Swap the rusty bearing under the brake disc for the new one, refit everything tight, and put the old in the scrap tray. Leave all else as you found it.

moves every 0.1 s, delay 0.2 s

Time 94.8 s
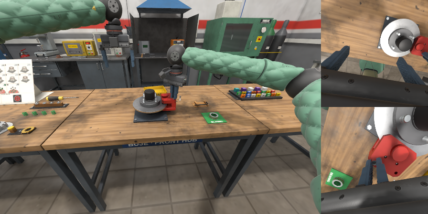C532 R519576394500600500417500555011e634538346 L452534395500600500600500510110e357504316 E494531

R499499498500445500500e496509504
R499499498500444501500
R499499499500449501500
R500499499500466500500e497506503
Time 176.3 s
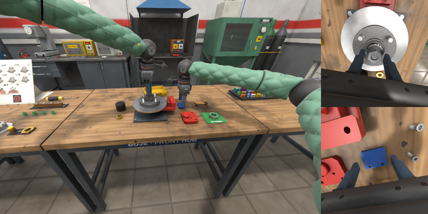C532 R535596415500600500491500600072e639546344 L485571399500600500492500400042e395473319 E494531

L499498498500523500500e497514511
L499499499500543500500
L499499499500553500500
L499499499500554500500
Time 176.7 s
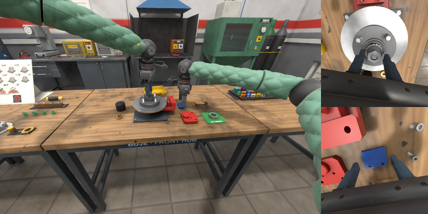C532 R535596415500600500491500600072e639546344 L485571399500600500470500405042e394474319 E494531

L500498499500555500500e488529516
L500498498500555500500
L499499498500555500500
L499499499500555500500e492527514
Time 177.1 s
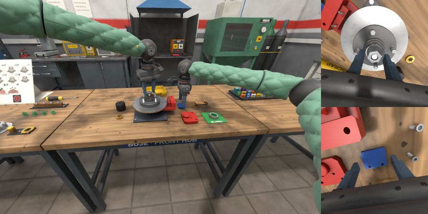C532 R535596415500600500491500600072e639546343 L485571399500600500411500455042e387485324 E494531

L499499499500556500500
L500498499500555500500
L499500499500555500500e495526512
L499499499500556500500
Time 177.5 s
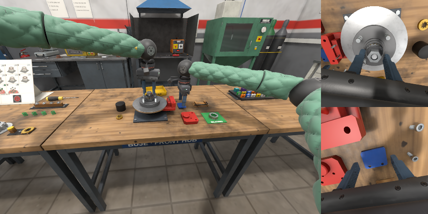C532 R535596415500600500491500600072e639546343 L485571399499600500405499532042e382494328 E494531

L499498498500555500500e497523511
L499498499500555500500
L499498499500554500500e499522510
L500500499499555500500
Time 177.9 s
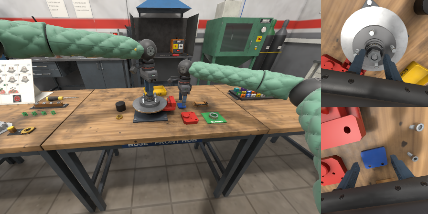C532 R535596415500600500491500600072e640546343 L485571399500600501458499591042e379502331 E494531

L500499499499555500500e500522510
L499499499500555500500
L499498498500555500500e499520508
L499499498500555500500
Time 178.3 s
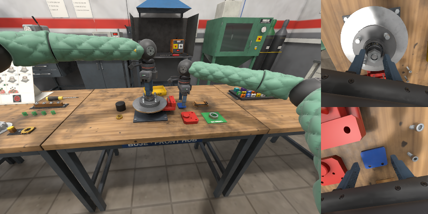C532 R535596415500600500491500600072e640546343 L485571399500600500537500593042e377510333 E494531

L499499499500555500500e501519508
L499499499500555500500
L499498499500556500500e502516507
L499499499500555500500
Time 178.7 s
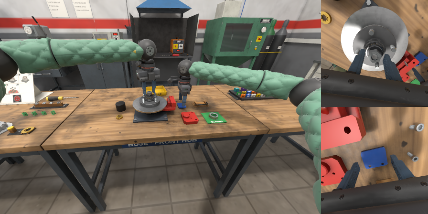C532 R535596415500600500491500600072e640546343 L485571399500600500592500538042e376516335 E494531

L500499499500554500500
L500499498500552500500
L499498499500534500500e504510505
hold
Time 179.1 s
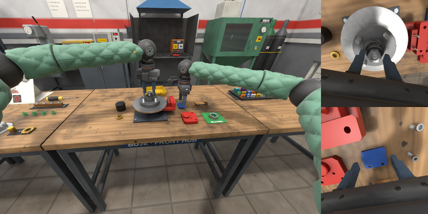C532 R535596415500600500491500600072e640546343 L485572399500600500592500461042e375522337 E494531

hold
L500499498500500500460
L499499498500500500460
L499499499500500500466
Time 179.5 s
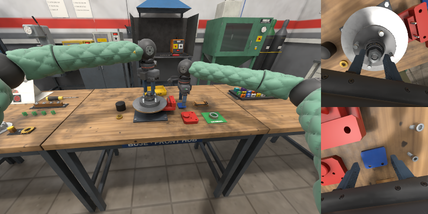C532 R535595415500600500491500600072e640546343 L485571399500600500582500443042e375523337 E494531

hold
L499499499500496500500
L499499499500478500500
L499499499500458500500
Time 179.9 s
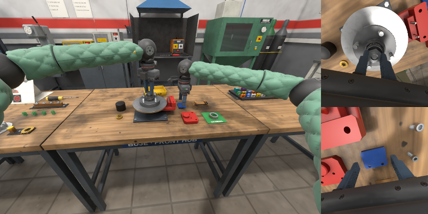C532 R535595415500600500491500600072e640546343 L485571399500600500582500443026e375523337 E494531

L499499499500446500500e505491500
L499499499500445500500
L499499499500444500500
L499499499500446500500e505492500
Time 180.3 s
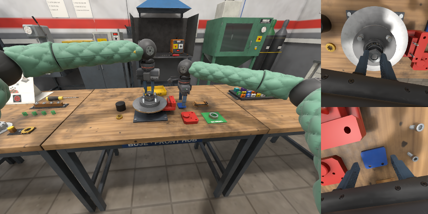C532 R535596415500600500491500600072e640546343 L485571399500600500600500500026e375521336 E494531

L499499499501445500500
L499499499501445500500e506488499
L499499499500445500500
L499499499500444500500e507488499
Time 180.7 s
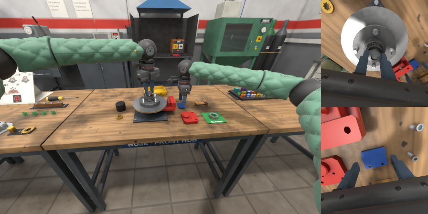C532 R535596415500600500491500600072e639546344 L485571399500600500571500571026e376515335 E494531

L499499499501446500500
L499499499500445500500e508487498
L499499499500445500500
L499499499501446500500
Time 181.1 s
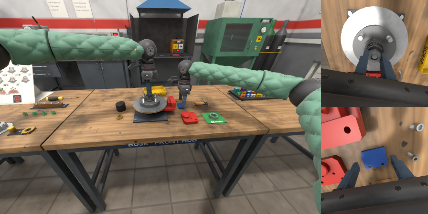C532 R535596415500600500491500600072e640546344 L485571399500600500497500600026e377508333 E494531

L499499499501445500500e509486498
L499499498500444500500
L499499498500445500500
L499499498500446500500e512484497
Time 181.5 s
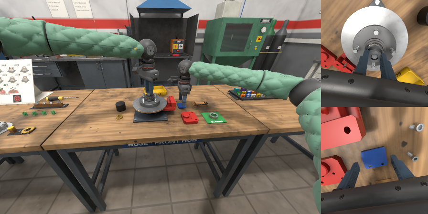C532 R535596415500600500491500600072e640546344 L485571399500600500426500568026e379501330 E494531

L499499498500445500500
L499499498500444500500
L499498498500445500500e516483497
L499497498500445500500
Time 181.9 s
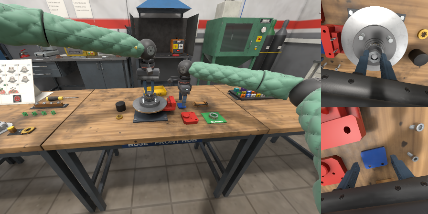C532 R535596415500600500491500600072e639546344 L485571399500600500400500495026e383492327 E494531

L499496498500446500500
L499496498500446500500
L499495498500445500500e522479495
L499494498500448500500
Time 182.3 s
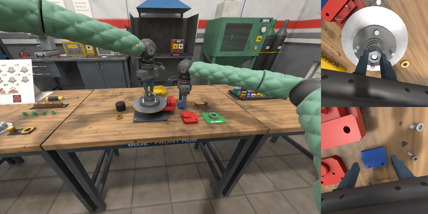C532 R535596415500600500491500600072e639546343 L485571399500600500434500425026e388483323 E494531

L499494499500468500500
L499497499500488500500
hold
hold
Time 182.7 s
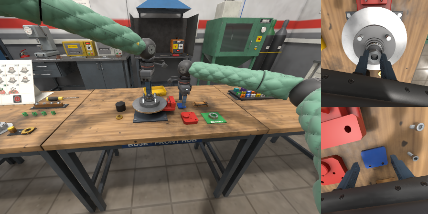C532 R535596415500600500491500600072e639546344 L485570399500600500487500401026e394474319 E494531

L499493499
L499487498
L496483497
L491484496500501500500
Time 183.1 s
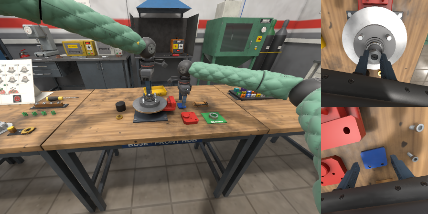C532 R535596415500600499491500600072e639546343 L485569399500600500488500401026e394473318 E494531

L481491495500502500500
L471499493500502500500
L461507490500503500500
L454512488500503500500e457525496
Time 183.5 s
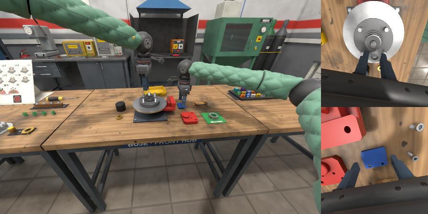C532 R535596415500600500491500600072e639546344 L479564398500600500486500401026e391472315 E494531

L452517487500503500500e454531496
L452520487500503500500e458529494
L453522487e456535495
L454522488500502500500e457536494
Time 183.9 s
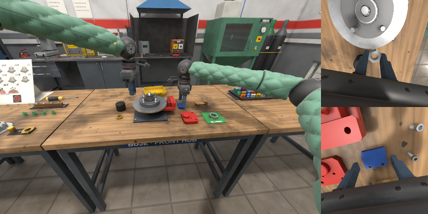C532 R535596415500600500491500600072e640546344 L461570394500600500481500402026e374478311 E494531

L453525488500503500500e461533491
L454526488500503500500e461539490
L456527488500502500500e464539490
L457529489500502500500
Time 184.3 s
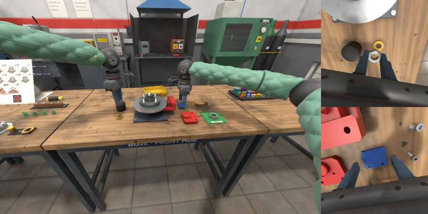C532 R536596415500600500491500600072e640546344 L442581389500600500478500403026e355491305 E494531

L463528489500503500500e475530491
L470527491e477537495
L479526494500502501500e484534501
L489521497e494520505
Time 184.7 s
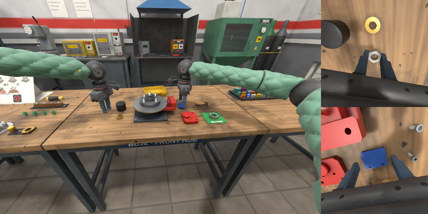C532 R536596415500600500491500600072e640546344 L425593385501600500474500403026e340504298 E494531

L497514498e501508507
L500510498
L500504499
hold
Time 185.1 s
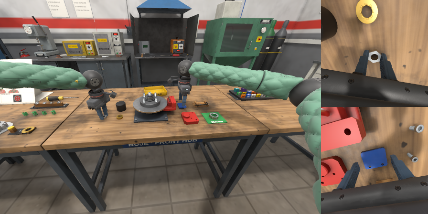C532 R536596415500600500491500600072e640546344 L421602384500600500473500404026e335513296 E494531

hold
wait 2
L501499499500500500513
hold
hold
